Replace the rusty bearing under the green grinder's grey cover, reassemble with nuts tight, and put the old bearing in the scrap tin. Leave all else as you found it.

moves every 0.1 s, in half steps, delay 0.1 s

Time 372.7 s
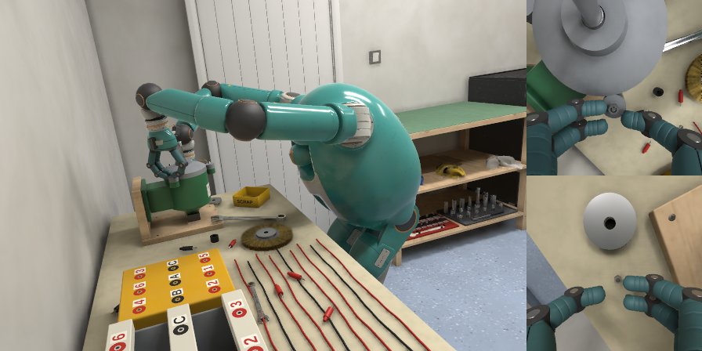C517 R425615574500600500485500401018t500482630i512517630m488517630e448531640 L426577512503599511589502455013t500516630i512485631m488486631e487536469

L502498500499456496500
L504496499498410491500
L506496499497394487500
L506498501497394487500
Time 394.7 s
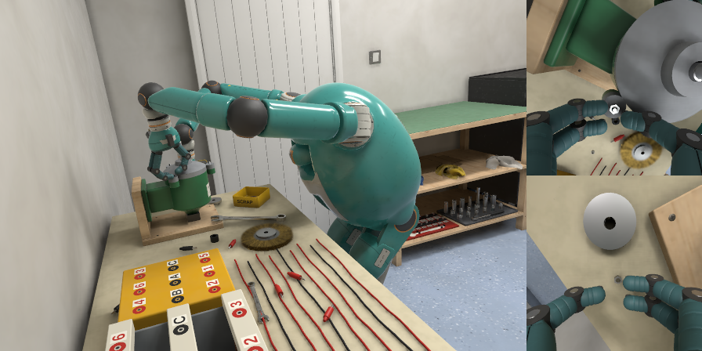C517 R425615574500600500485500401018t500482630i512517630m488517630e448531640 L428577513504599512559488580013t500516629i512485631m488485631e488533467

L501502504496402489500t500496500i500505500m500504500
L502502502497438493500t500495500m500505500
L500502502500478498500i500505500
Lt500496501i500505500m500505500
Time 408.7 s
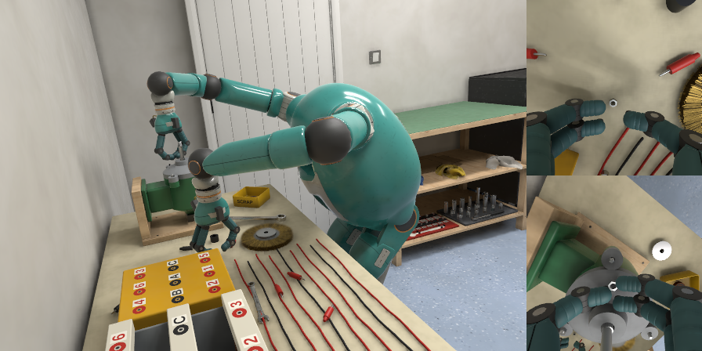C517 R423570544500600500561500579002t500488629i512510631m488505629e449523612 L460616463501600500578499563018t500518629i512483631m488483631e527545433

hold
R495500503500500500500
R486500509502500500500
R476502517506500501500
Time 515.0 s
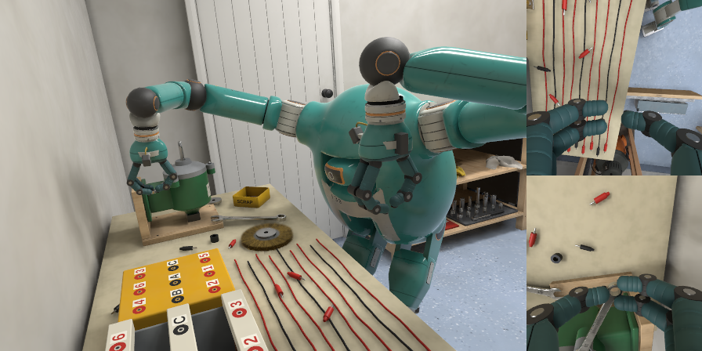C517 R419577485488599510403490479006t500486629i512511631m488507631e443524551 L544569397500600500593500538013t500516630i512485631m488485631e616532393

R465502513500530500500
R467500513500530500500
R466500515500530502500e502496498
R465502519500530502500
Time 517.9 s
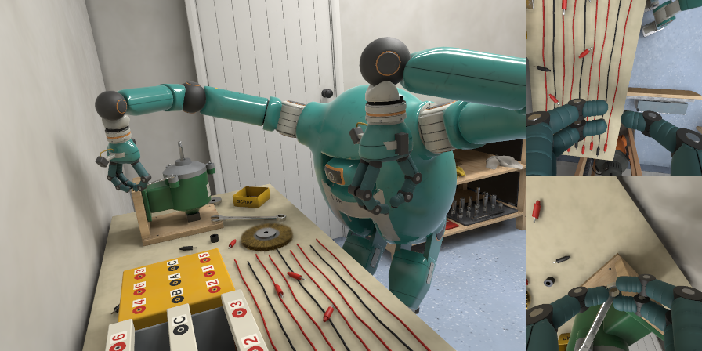C517 R404577494496599515409491540005t500486630i512510630m488506630e442526550 L544569397500600500593500538013t500516630i512485631m488485631e616532393

R487500516500512500500
R487502514
hold
hold
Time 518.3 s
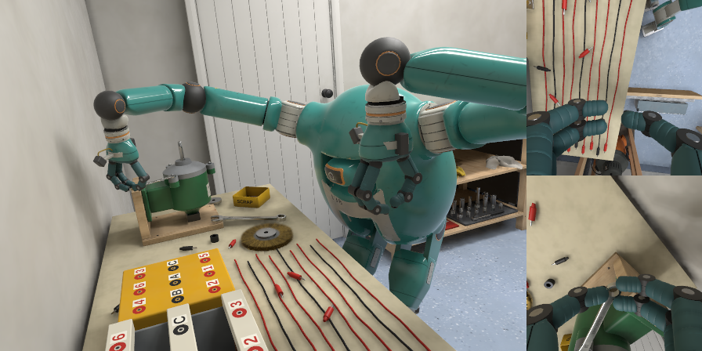C517 R403577496497599515411490545005t500486630i512510630m488506630e442526550 L544569397500600500593500538013t500516630i512485631m488485631e616532393

hold
R489500512500508500500
R487500516500512500500
R489502514500510498500
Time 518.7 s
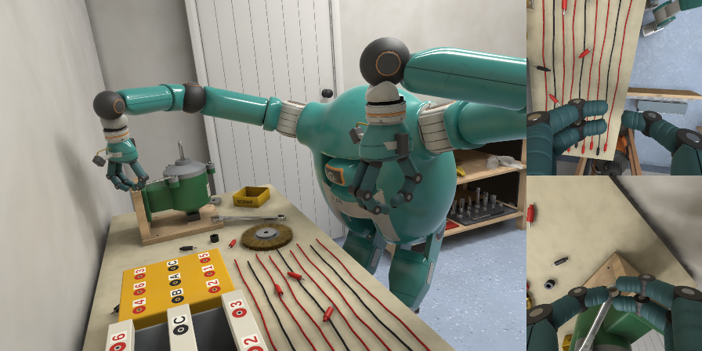C517 R402577496497599515413490548005t500486630i512510630m488506630e442526550 L544569397500600500593500538013t500516630i512485631m488485631e616532393

R492502511
hold
R494502507500500500500
Rt500511494i500494497
hold
R491500512500506500500
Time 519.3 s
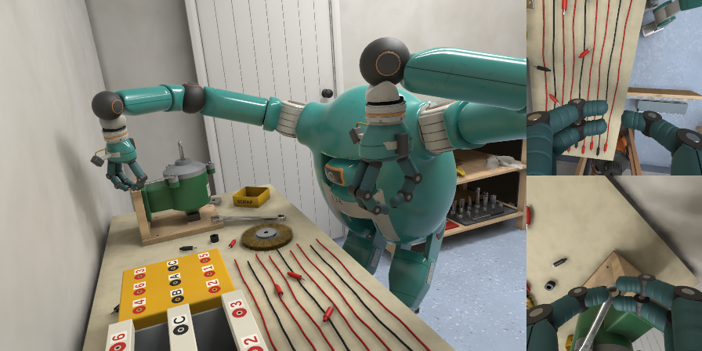C517 R402577497498599515414490550005t500486630i512510630m488506630e442526550 L544569397500600500593500538013t500516630i512485631m488485631e616532393

R489500516500512500500
R489502516
hold
hold
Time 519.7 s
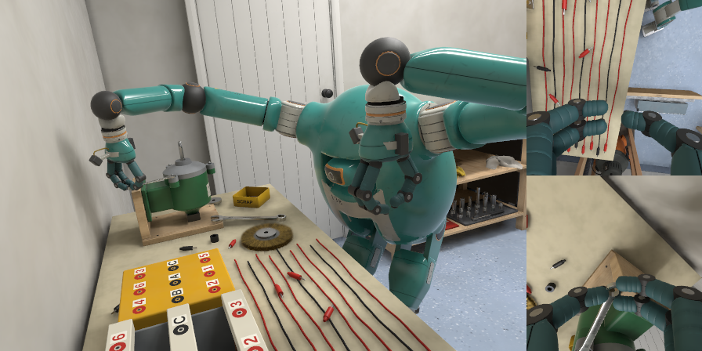C517 R401577498499599515416490554005t500486630i512510630m488506630e442526551 L544569397500600500593500538013t500516630i512485631m488485631e616532393

hold
R491502512500508500500
R488502518500512500500
hold
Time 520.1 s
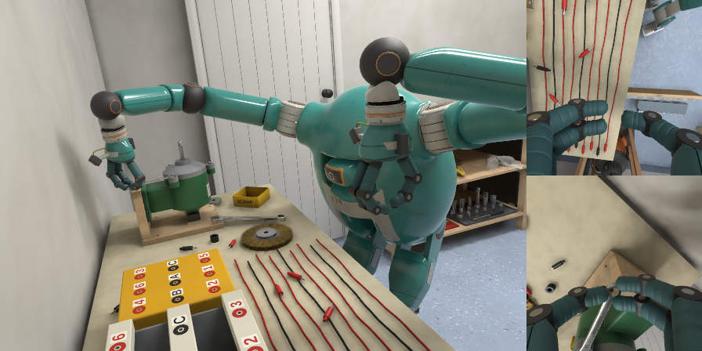C517 R400577499499599516418490557005t500486630i512510630m488506630e442527551 L544569397500600500593500538013t500516630i512485631m488485631e616532393

R492502511500504498500
hold
hold
R491500512498506500500
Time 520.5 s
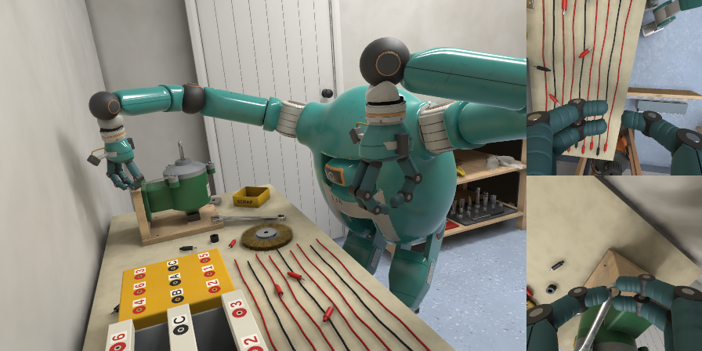C517 R400577500500599516420490559005t500486630i512510630m488506630e442527551 L544569397500600500593500538013t500516630i512485631m488485631e616532393

R490500518498510500500
R490502516500508500500
hold
hold
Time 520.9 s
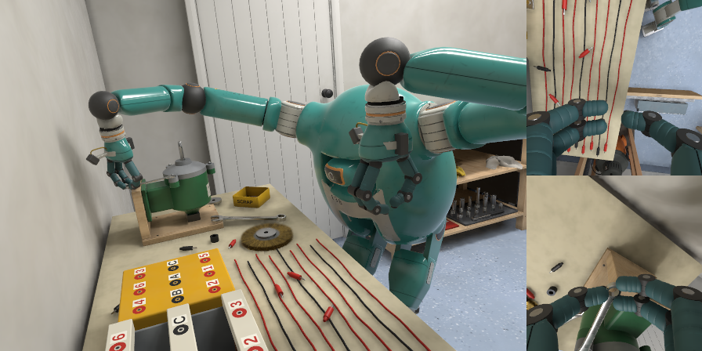C517 R399577501500599515423490563005t500486630i512510630m488506630e442527552 L544569397500600500593500538013t500516630i512485631m488485631e616532393

R493502513500506500500
R490502516500510500500
R490502516e501494504
hold
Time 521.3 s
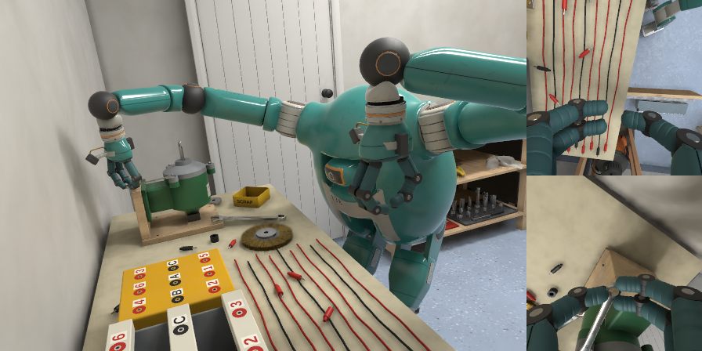C517 R399577502501599515425490566005t500485630i512510630m488506630e442526553 L544569397500600500593500538013t500516630i512485631m488485631e616532393

hold
hold
R493500515500506498500
R492500519500510498500
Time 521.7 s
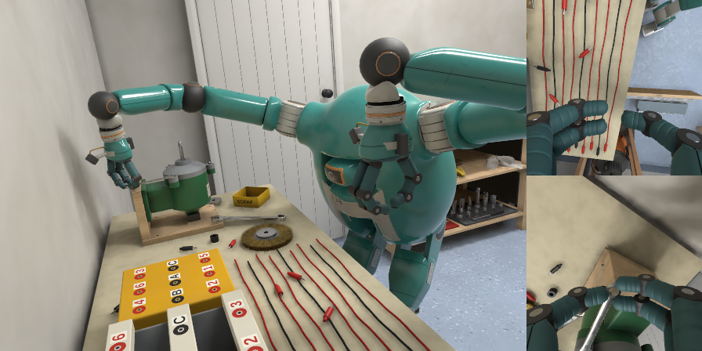C517 R398577503501599516426490567005t500485630i512510630m488506630e442526553 L544569397500600500593500538013t500516630i512485631m488485631e616532393

hold
hold
hold
R493502515500506500500t500511493i500495498
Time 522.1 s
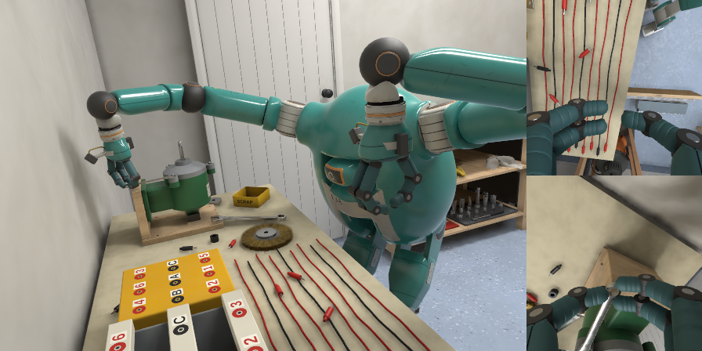C517 R398577503502599516428490569005t500485630i512510630m488506630e442526553 L544569397500600500593500538013t500516630i512485631m488485631e616532393

R492502519500510500500
hold
hold
hold
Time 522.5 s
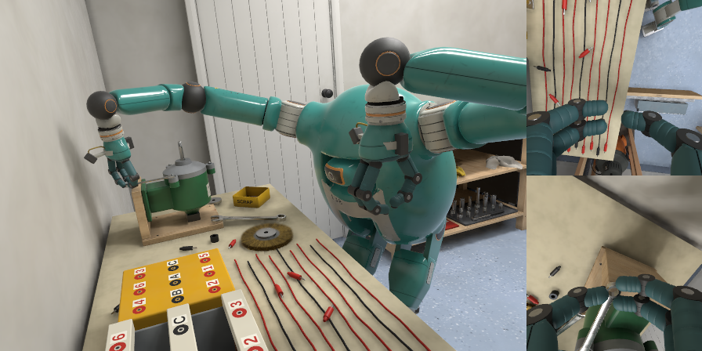C517 R398577504502599515431490572005t500485629i512510630m488506630e442526554 L544569397500600500593500538013t500516630i512485631m488485631e616532393

R495502515500506500500
R492502519500510500500
R492502519
hold
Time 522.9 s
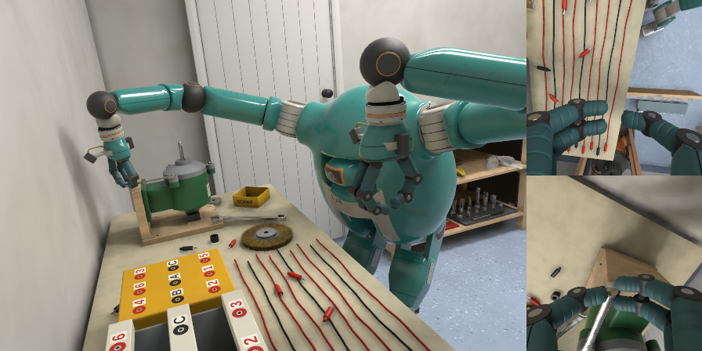C517 R398577505502599515433490574006t500485629i512509630m488505630e442526554 L544569396500600500593500538013t500516630i512485631m488485631e616532393

hold
R499502506500490498500
R504500493500480498500
R507500485500474498500
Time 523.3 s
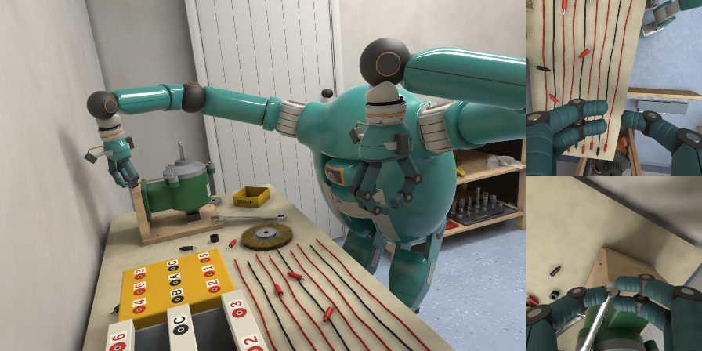C517 R398577504502599516430490571005t500485629i512510630m488505630e442526554 L544569397500600500593500538013t500516630i512485631m488485631e616532393

R510500480498474500500
R507500485498482500500
Rt500508496i500495498m500495497
hold
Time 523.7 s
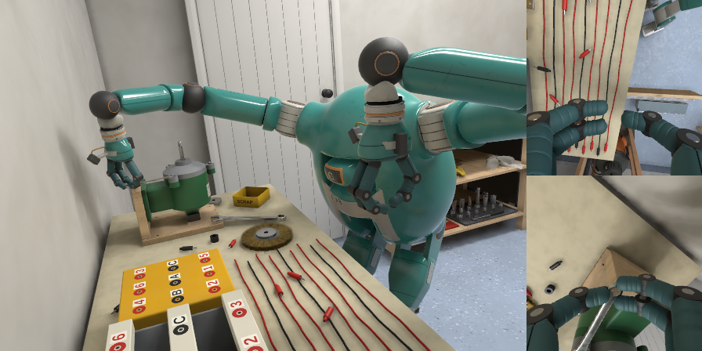C517 R399577501500599516421490560005t500487629i512510631m488507630e442526552 L544569397500600500593500538013t500516630i512485631m488485631e616532393

hold
R498500498
R495500495
R495500495
R495498495
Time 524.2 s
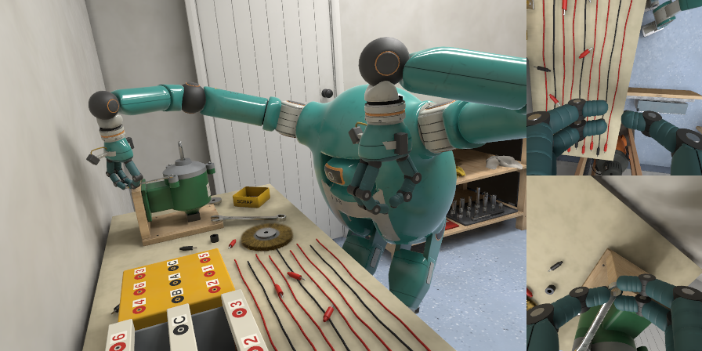C517 R399577501500599515421491560005t500487629i512511631m488507631e442526552 L544569397500600500593500538013t500516630i512485631m488485631e616532393

R495498495
R493500494
R488500491
R484498487
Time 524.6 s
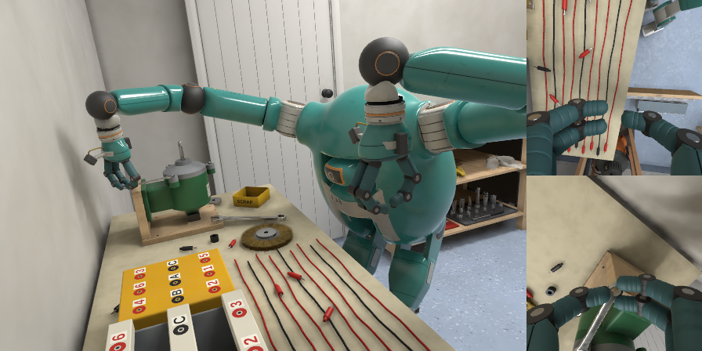C517 R398577500500599515420491560005t500487629i512511631m488507631e442527550 L544569397500600500593500538013t500516630i512485631m488485631e616532393

R483498484
R483496484t500506497i500495497
R488490489
R496486497
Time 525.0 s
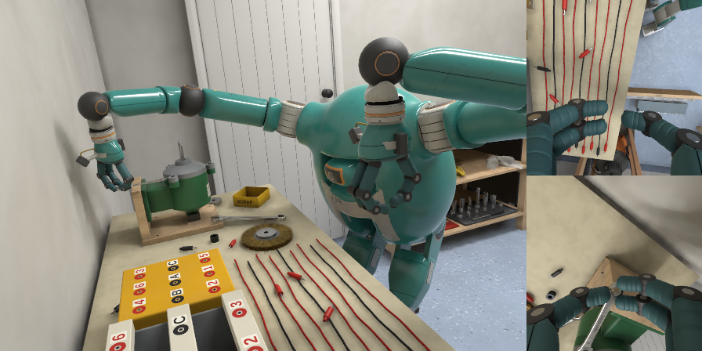C517 R394576496500599515420491560005t500487629i512511631m488508631e443528542 L544569397500600500593500538013t500516630i512485631m488485631e616532393

R500488500
hold
hold
hold
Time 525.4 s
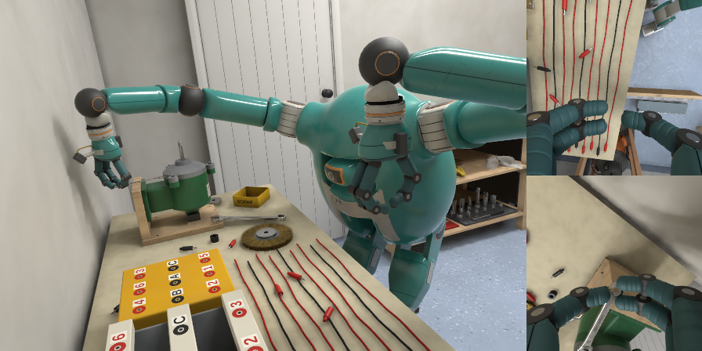C517 R393574496500599515420491560005t500487629i512511631m488508631e443527542 L544569397500600500593500538013t500516630i512485631m488485631e616532393

R500466500
R500434500
R505422503e517464479
R512430511
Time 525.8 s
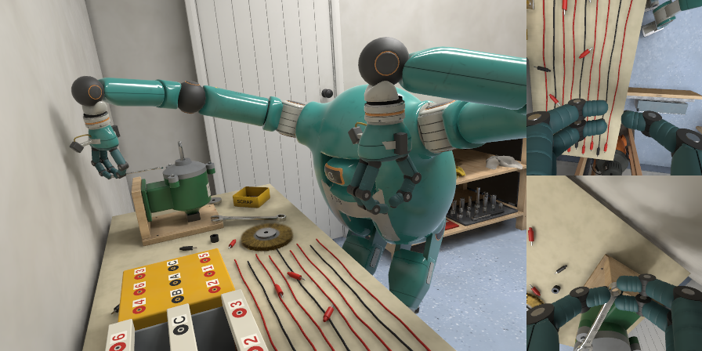C517 R394563496500599515420491560005t500487629i512511631m488508631e445523539 L544569397500600500593500538013t500516630i512485631m488485631e616532393

R528452530i500494497m500493496
R542480543t500507496i500493496m500493495
R530496533m500492495
R512498511t500508495m500492494
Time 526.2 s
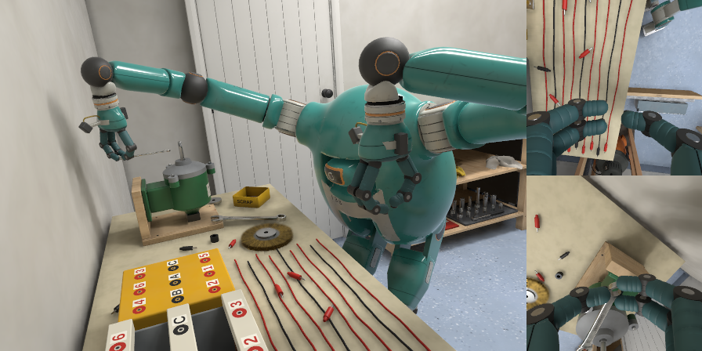C517 R400557503499599515420490560005t500487629i512510631m488508631e445519550 L544569397500600500593500538013t500516630i512485631m488485631e616532393

Ri500492496
Rt500509496m500491494
B500499500
B497495502
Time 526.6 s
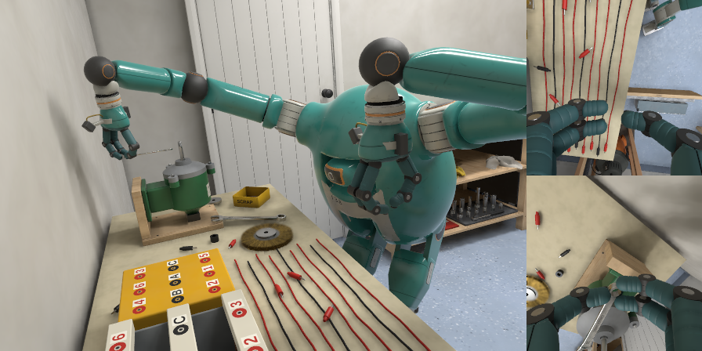C517 R401557503500599515420491560004t500488628i512510631m488508631e445519550 L544569397500600500593500538013t500516630i512485631m488485631e616532393

B491487506
B486479510
B483474512
Rt500507497 B483474512
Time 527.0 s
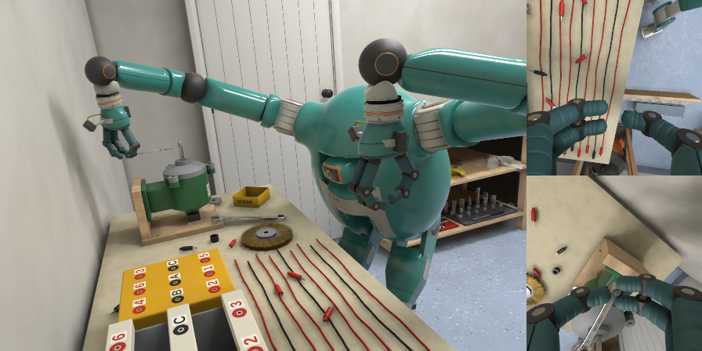C517 R399557508499599515419491558004t500488629i512510631m488508631e443519556 L545569405500600500592500540013t500516630i512485631m488485631e617532404

Rt500505498i500494497m500493495 B486478511
B491486507
hold
hold
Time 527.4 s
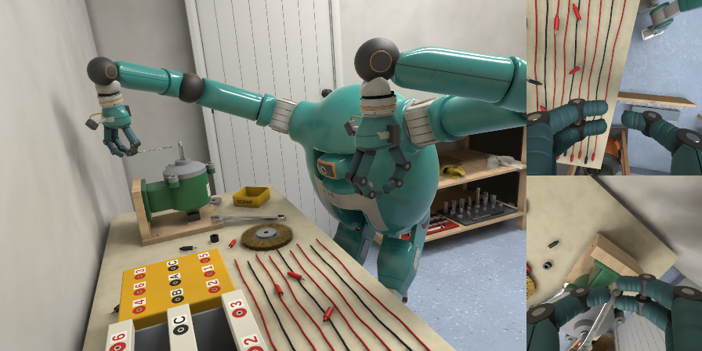C517 R398557513499599515418491556004t500488629i512510631m488508631e440519561 L546568413500600500591500542013t500516630i512485631m488485631e618532412

hold
hold
R499500504
hold
